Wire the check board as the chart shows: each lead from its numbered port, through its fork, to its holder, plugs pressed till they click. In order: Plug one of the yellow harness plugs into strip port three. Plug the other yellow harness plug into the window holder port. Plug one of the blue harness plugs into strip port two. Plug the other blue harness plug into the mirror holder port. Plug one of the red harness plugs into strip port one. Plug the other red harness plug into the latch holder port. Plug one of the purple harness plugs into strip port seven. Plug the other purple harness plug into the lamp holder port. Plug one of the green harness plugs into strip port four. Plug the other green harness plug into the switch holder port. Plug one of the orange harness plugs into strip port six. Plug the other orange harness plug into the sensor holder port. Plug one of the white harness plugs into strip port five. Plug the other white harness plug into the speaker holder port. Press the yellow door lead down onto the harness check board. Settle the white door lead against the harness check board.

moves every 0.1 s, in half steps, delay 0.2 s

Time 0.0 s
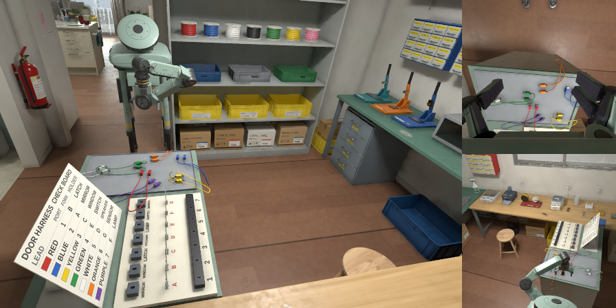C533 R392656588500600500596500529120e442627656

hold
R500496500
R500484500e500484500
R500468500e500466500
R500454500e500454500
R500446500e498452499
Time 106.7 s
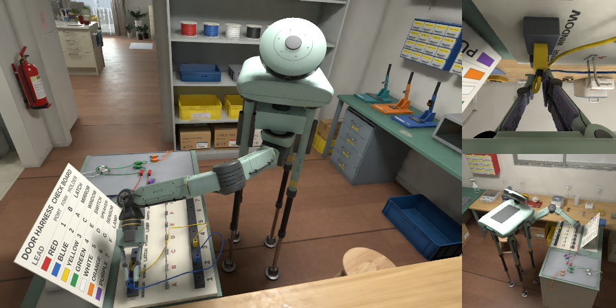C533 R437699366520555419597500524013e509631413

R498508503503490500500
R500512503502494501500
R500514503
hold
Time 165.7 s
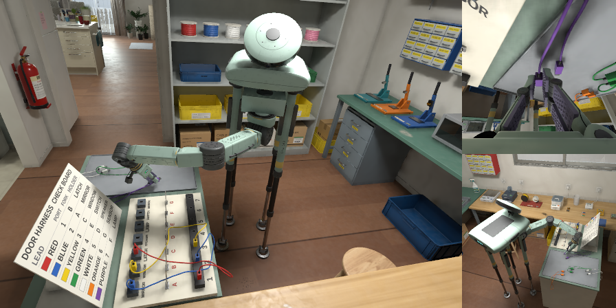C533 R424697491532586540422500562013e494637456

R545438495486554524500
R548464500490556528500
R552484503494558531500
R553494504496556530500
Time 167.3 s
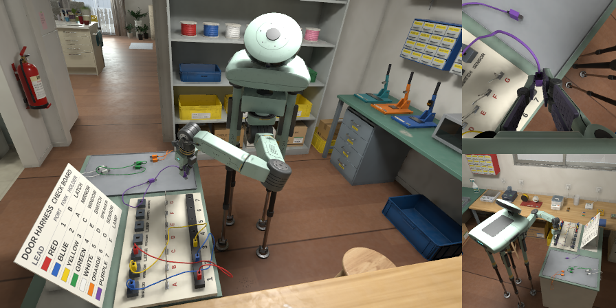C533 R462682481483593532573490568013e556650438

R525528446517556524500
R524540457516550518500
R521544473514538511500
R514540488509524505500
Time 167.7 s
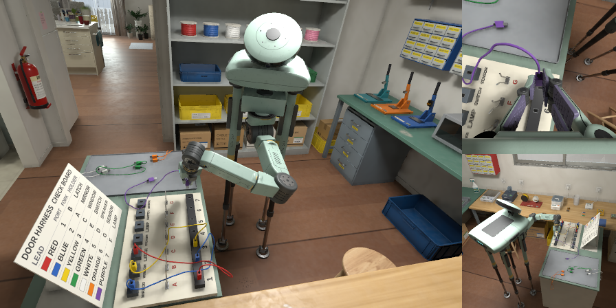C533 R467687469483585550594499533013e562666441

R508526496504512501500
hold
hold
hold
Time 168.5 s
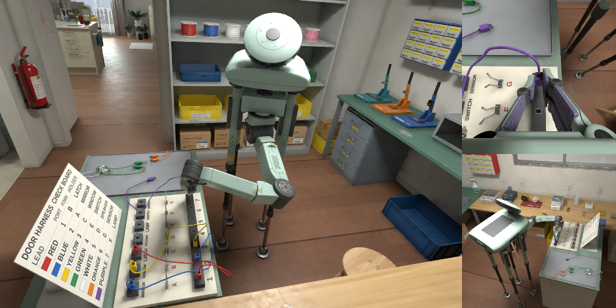C533 R469693467487578561598500522013e562674443

R502520494538500510500
R501516496529500508500
R500516497518500504500
R498518499
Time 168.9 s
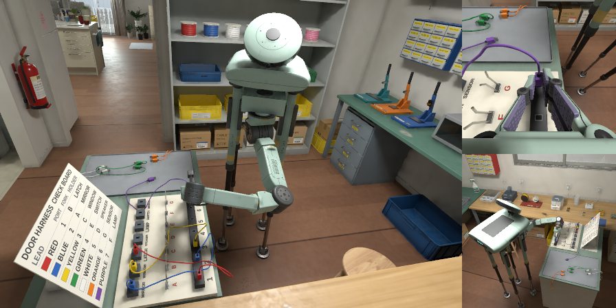C533 R469697466482560578598501522013e563684447

R500518500
R499518502
R499516502
hold
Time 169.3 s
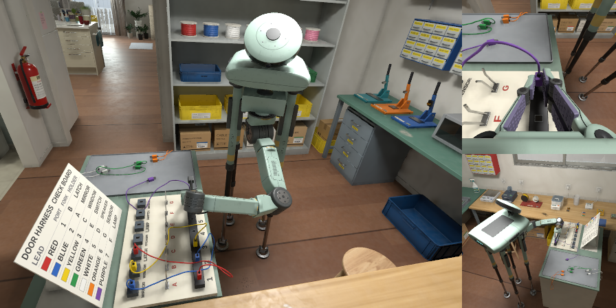C533 R470700466482556581598500522013e562687448

hold
R499516502
R499522502
R498526503
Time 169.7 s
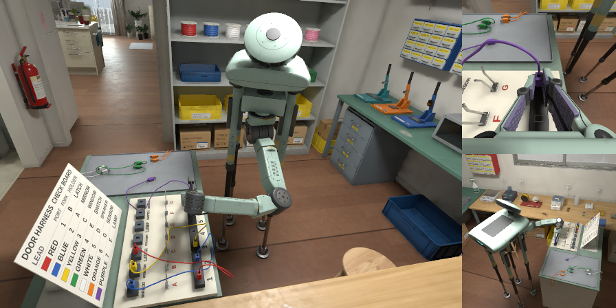C533 R470700466482556581598501522013e562687448

R498524503
R498524503
hold
hold
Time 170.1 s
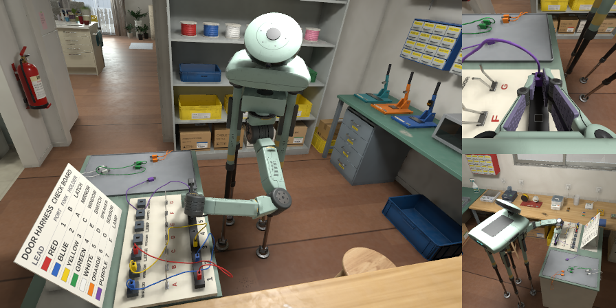C533 R470701465481555581598501522013e562688448

R499518504
R499512504
R498506503
R498502503496500499514
R499500502
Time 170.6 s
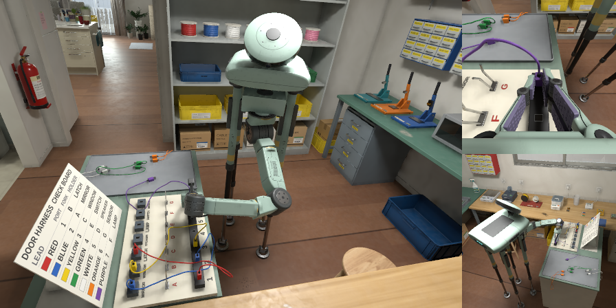C533 R470701465481555581598501522013e562688448

hold
R500500500498500499500
hold
hold
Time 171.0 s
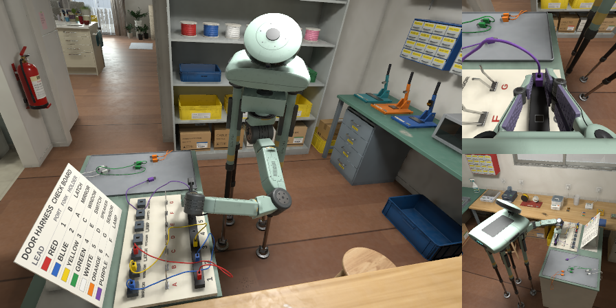C533 R469701466482557580598501522027e563688448

hold
hold
R502486491e505478491
R505466484e506456482
R504436482e505444478
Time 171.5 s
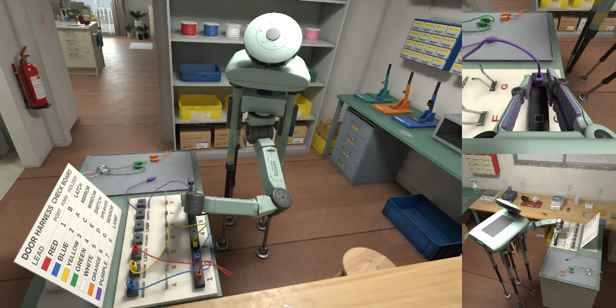C533 R469700465482557580598500522027e563686447

R499414492498496499506
R483404505487482494500
R468414518476466489507
R456444526470456484500
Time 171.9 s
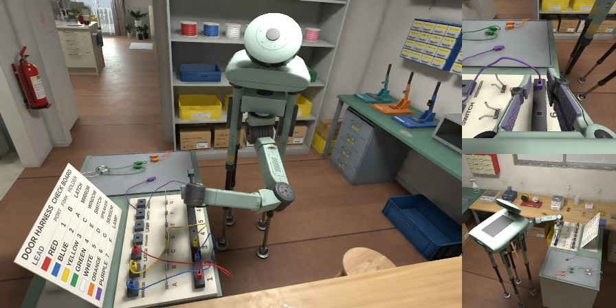C533 R469684463479560577596500527033e564674443

R450478531469450481500
R444500535469446478500
R441510535470446474500
R440514537472446470500
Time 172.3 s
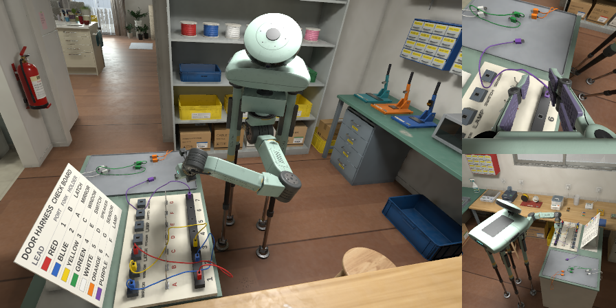C533 R459677470467579551581497558036e565657440

R443514537476448469500
R443514537480448467500
R445516538483448464500
R443514539486448463500
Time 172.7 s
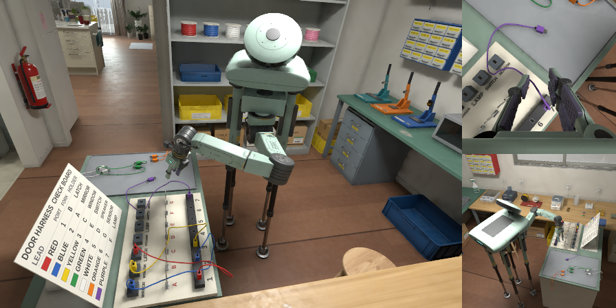C533 R446680477473593524552494585036e549634439

R445514538490448461500
R443512539494448459500
R443512539497448459500
R445512541501450460500
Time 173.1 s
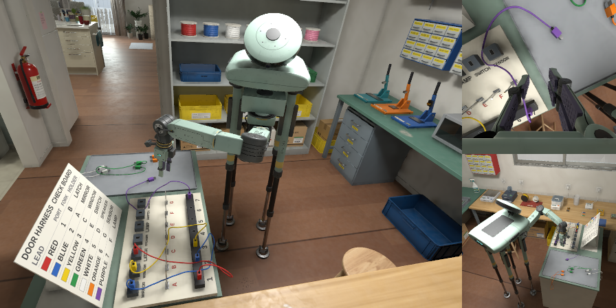C533 R434683486496599510515491599036e521620447

R444514542507448459500
R442520544511448460500
R442526544514450463500
R448542540516454467500
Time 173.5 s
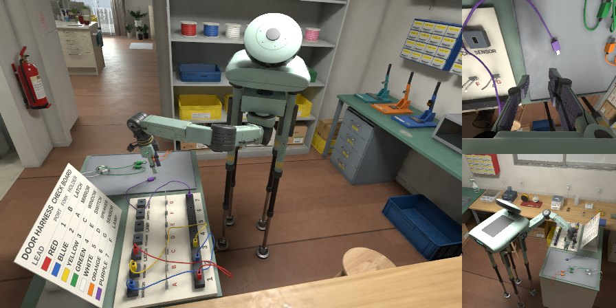C533 R423686495521596517474488596036e496622458

R454556535517460472500
R467556525512472482500
R480544515507484491500
R491522505504492498500
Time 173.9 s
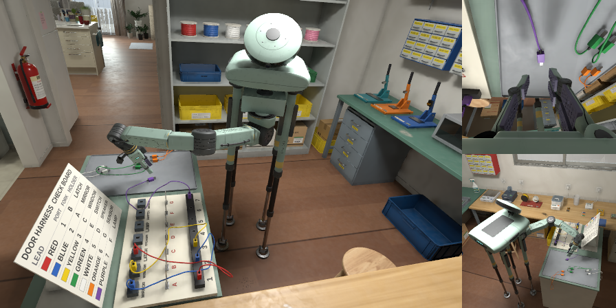C533 R413696502533587535446488583036e482634467

hold
hold
R500500500
R500504500
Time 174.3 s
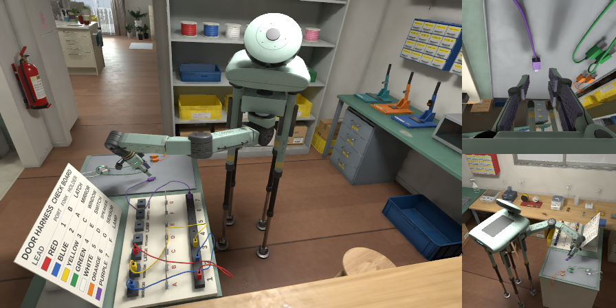C533 R412699503533586538442487581036e481637467

R500516500
R502528501498500499500
R502538501
R500542500497500500500
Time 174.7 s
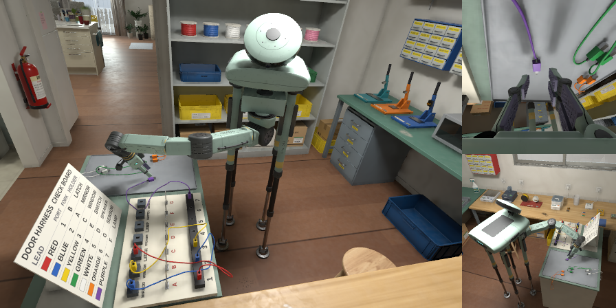C533 R412702503533587537443487581036e480638467

R500538500
R500530500
R500516500
hold
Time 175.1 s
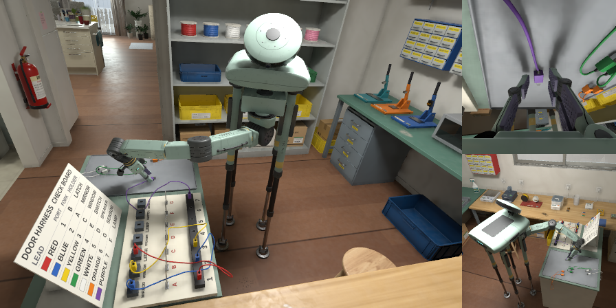C533 R412709503533587536443488581036e480642467

hold
R500500500500500500464
hold
hold
hold
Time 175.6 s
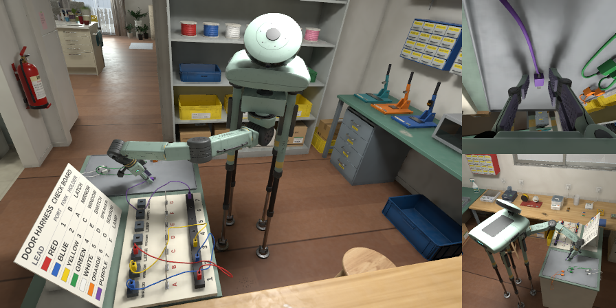C533 R412710503533587537443488581032e480642467

hold
hold
hold
hold
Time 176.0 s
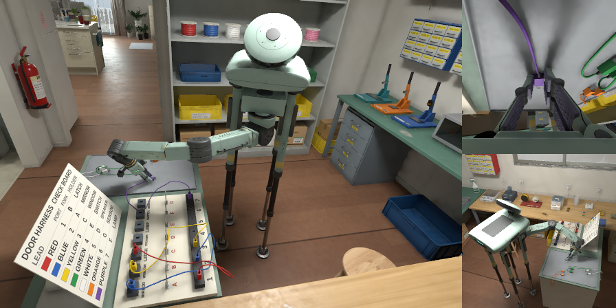C533 R412710503533587537443488581018e480642467

hold
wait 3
R501482498
R500460497500498500500
R502430491503496505500
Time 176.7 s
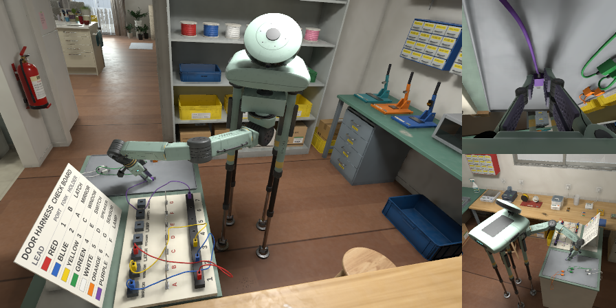C533 R412709503533587537443488581017e480641467

R504408482510496510500
R509390466516492518500
R511382457521488525500
R511380450522486527500
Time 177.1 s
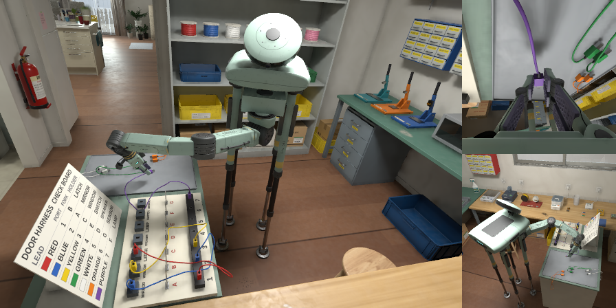C533 R413691499525587543441479578017e487633462

R511378450523484529500
R511378450522484530500
R513380452520484529500
R515380458519482528500
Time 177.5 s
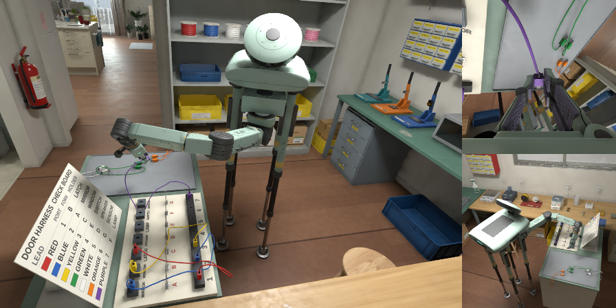C533 R415665489501582557440455566017e504626451

R516376470518480532500
R527378498512478533500
R536382526508474532500
R543390552505472529500
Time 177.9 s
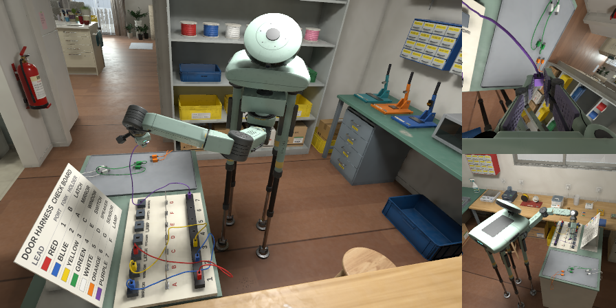C533 R419640483475572564444435551017e521621446

R546402567502470527500e599470497
R548404574500470526500e591478501
R548406574501470524500e573486504
R554410571501470518500e561486507
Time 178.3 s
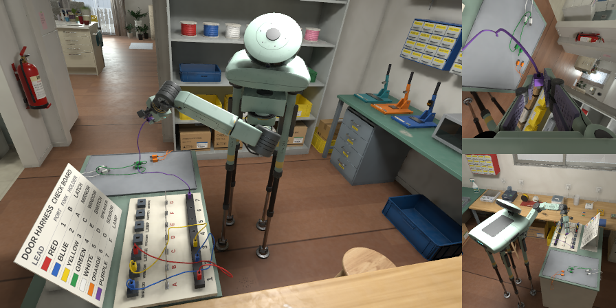C533 R429618496447564556449424539017e543614445

R565414567500470513500e550482511
R585432557499476494500e534480512
R603454544501482476500e518484509
R617480523509486456500e511490506
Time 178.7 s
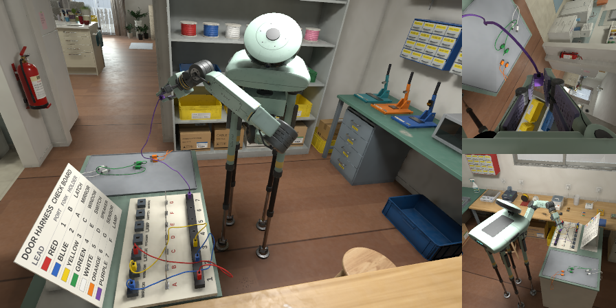C533 R443600510432560543447420528017e554609448

R622502507516490444500e515492507
R620514500526492439500e526496505
R619516498531490438500e538504504
R616516495538486443500e553520501
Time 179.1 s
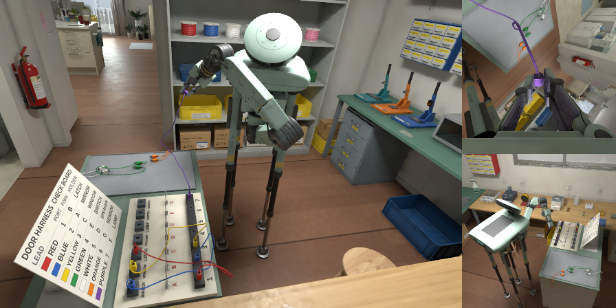C533 R468599513452576544421441514017e559608449

R616518492541480448500e573538502
R615522487543474455500
R617528481541468461500e624558527
R618534473539462467500
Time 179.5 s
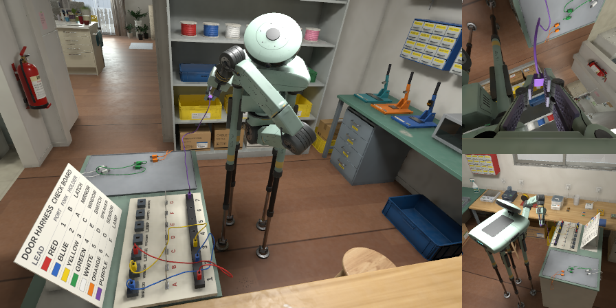C533 R493603511471575560405472488017e575615450

R619538469534458473500
R618542461529458477500
R614546455521456481500
R610550452514456483500
